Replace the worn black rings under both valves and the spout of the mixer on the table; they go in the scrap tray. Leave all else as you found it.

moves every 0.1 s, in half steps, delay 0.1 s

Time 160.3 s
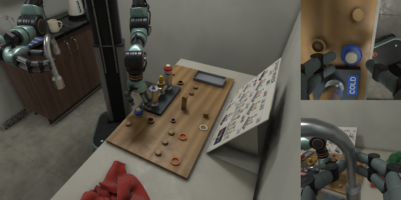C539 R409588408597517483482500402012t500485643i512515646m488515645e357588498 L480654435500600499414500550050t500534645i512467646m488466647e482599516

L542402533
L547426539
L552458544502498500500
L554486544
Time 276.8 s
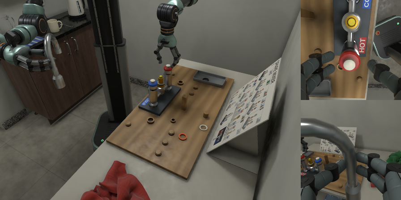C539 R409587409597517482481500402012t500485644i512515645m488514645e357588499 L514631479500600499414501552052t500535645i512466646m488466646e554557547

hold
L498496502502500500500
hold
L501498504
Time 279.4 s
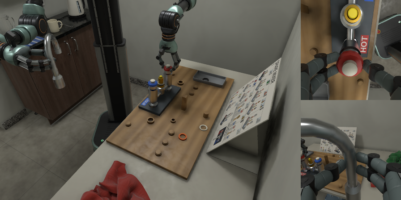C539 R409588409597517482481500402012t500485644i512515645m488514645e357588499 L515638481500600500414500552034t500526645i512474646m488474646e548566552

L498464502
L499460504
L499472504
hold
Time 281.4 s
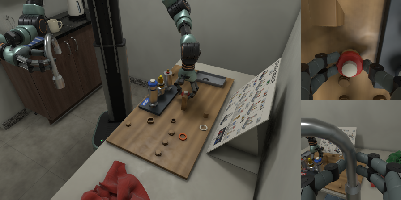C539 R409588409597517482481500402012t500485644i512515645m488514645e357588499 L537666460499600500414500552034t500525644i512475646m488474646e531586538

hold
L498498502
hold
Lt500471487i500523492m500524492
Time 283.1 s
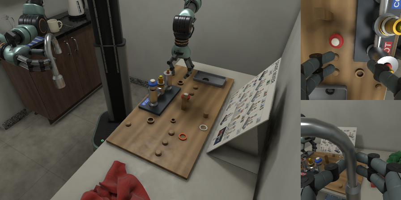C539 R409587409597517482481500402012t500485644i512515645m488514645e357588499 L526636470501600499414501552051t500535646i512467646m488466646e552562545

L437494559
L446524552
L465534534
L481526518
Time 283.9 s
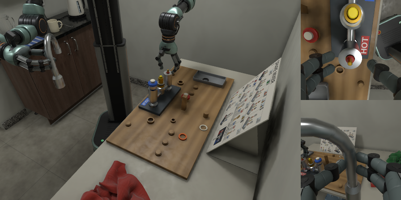C539 R409588409597517482481500402012t500485644i512515645m488514645e357588499 L515640480500600499414500552051t500535646i512467646m488466646e547568553

L499530504502500500500
L499536504
L498532502
L498520502
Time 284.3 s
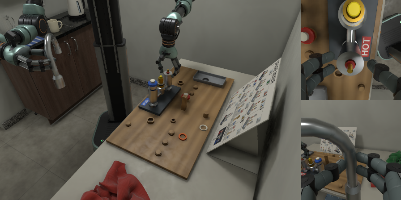C539 R409587409597517482481500402012t500485644i512515645m488514645e357588499 L515646481500600500414500552051t500535646i512467646m488466646e541574555

hold
hold
hold
Lt500491500i500508500m500508500
Lt500496499i500502500m500502500
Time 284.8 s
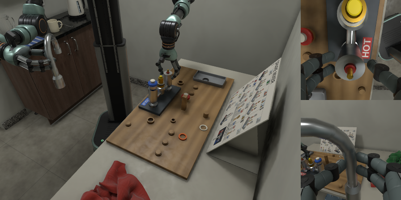C539 R409588409597517482481500402012t500485644i512515645m488514645e357588499 L515648480500600500414500552051t500535646i512467646m488466646e539577556

Lt500483496i500512498m500513498
Lt500495500i500504500m500505500
Lt500501501i500500501m500500501
Lt500487497i500511498m500510498
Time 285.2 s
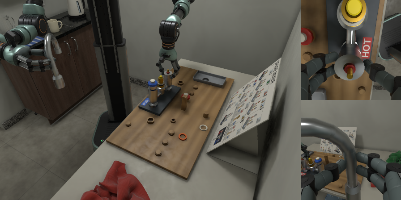C539 R409587409597517482481500402012t500485644i512515645m488514645e357588499 L515648481500600500414500552038t500527645i512472646m488472646e539577556

Lt500471488i500523493m500522493
Lt500461480i500531488m500531488
L498486502t500463480
L500464502498500500500t500462479i500532487m500532487
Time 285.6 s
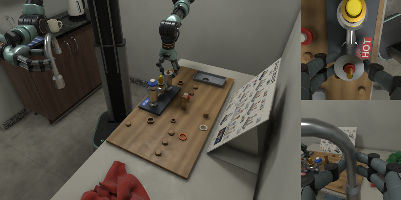C539 R409588409597517482481500402012t500485644i512515645m488514645e357588499 L515647481500600500414500552034t500525644i512474646m488473646e539576555

L500442502t500463480
L500428502
L503424495
L515444471
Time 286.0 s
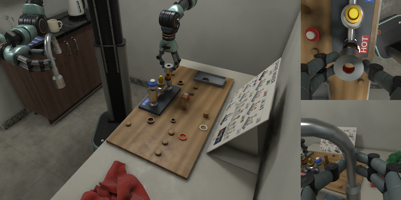C539 R409587409597517482481500402012t500485644i512515645m488514645e357588499 L516634480500600499414500552034t500524644i512473646m488473646e553559549

L530472448
L542508436
L551536441
L558554449
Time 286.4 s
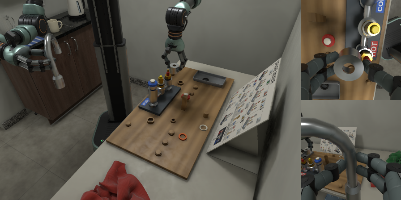C539 R409588409597517482481500402012t500485644i512515645m488514645e357588499 L522633469499600500414500551034t500524644i512473646m488473646e551563544

L569564454
L577568466
L581568478
L584566494
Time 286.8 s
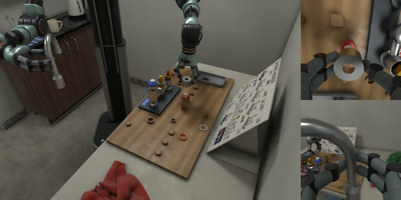C539 R409588409597517482481500402012t500485644i512515645m488514645e357588499 L538647460499600500414499552034t500524644i512473646m488473646e542575539

L584566504
L575570512
L557568513
L532556509
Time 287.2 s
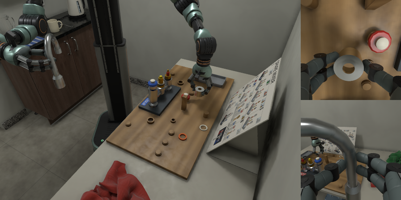C539 R409587409597517482481500402012t500485644i512515645m488514645e357588499 L554662460499600500414499552034t500524644i512473646m488473646e540578535

L511536504
L501518504
hold
hold
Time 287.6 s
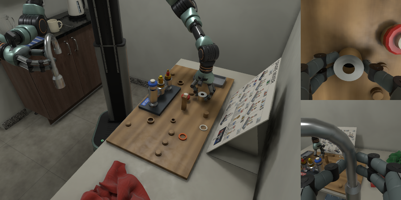C539 R409588409597517482481500402012t500485644i512515645m488514645e357588499 L557669461500600500414500552034t500524644i512473646m488473646e536581532

hold
L498496502t500475490i500522493m500522493
Lt500494498i500505499m500506499
L498494502t500501500i500499500m500499500
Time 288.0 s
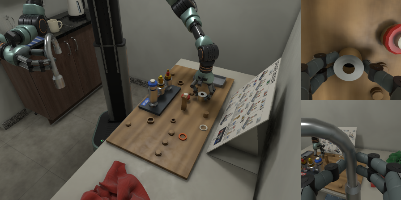C539 R409588409597517482481500402012t500485644i512515645m488514645e357588499 L557669461500600500414500552034t500525644i512473646m488473646e536581533

L498490502t500502500i500498500m500498500
L498476502t500502500i500497500m500497500
L496458503500504500500t500505500i500495500m500495500
L485442509500524500500t500507501i500494500m500494500
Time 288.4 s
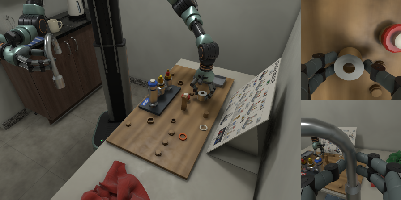C539 R409588409597517482481500402012t500485644i512515645m488514645e357588499 L557666461500600500415500552041t500528645i512470647m488470647e537580533

L472436515500546500500i500496500m500497500
L459442521500570500500
L451450525500586500500
L448458527500590500500
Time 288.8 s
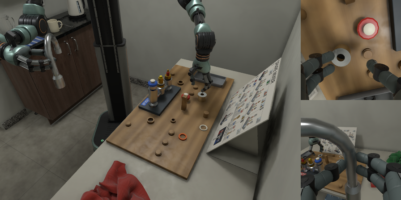C539 R409587409597517482481500402012t500485644i512515645m488514645e357588499 L549653464500600499448501585051t500534645i512466647m488466647e546571541

L449460525500590500500
L449460525500590500500
L447460525502592502500
L448460527502592502500
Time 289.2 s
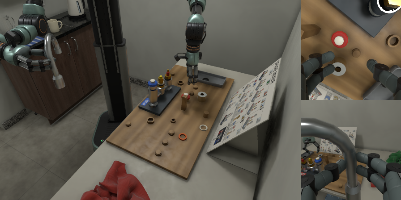C539 R409588409597517482481500402012t500485644i512515645m488514645e357588499 L540646469500600499503501600051t500535645i512466647m488466647e550565545

L449460525500590500500
L447460525500592500500
L448462527500592500500
L450468527500590500500
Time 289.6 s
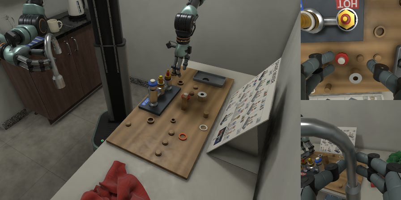C539 R409587409597517482481500402012t500485644i512515645m488514645e357588499 L528637474500600500571500571051t500535645i512466647m488466647e556553545

L450478527500590502500
L453502524500584502500
L459528521500574500500
L468544516500558500500
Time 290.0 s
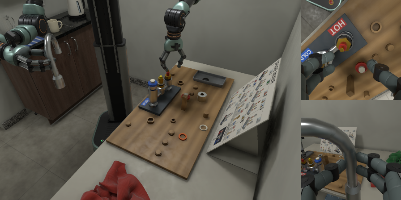C539 R409588409597517482481500402012t500485644i512515645m488514645e357588499 L520636478500600500597500523051t500535645i512466647m488466647e555555547

L478546512500540500500
L487528508500520498500
L495510505
L498500502500502500500
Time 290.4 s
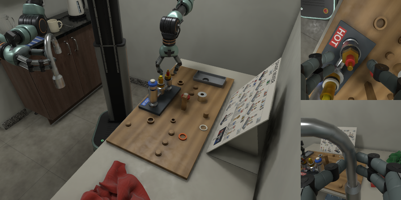C539 R409587409597517482481500402012t500485644i512515645m488514645e357588499 L516644480500600500600500499051t500535645i512466647m488466647e543573554

hold
hold
L499502504t500496500i500504500m500504500
L499510506t500495500i500505500m500505500
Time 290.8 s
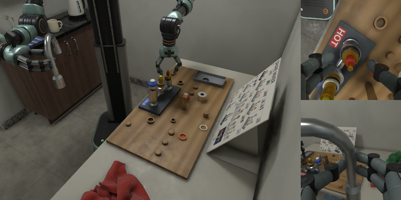C539 R409587409597517482481500402012t500485644i512515645m488514645e357588499 L516644480500600500600500498051t500534645i512466647m488466647e543573554

L499524506m500505500
L499530504t500496499
L499522504t500488497i500509498m500509498
L498506502t500499500i500501500m500501500
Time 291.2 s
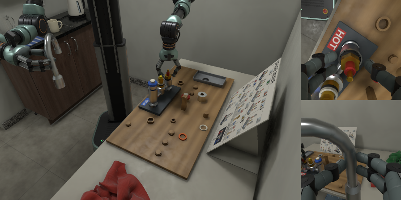C539 R409587409597517482481500402012t500485644i512515645m488514645e357588499 L515650481500600500600500498041t500529645i512470647m488471647e539576556

Lt500502501
hold
Lt500497500i500504500m500504500
Lt500488500i500512500m500512500
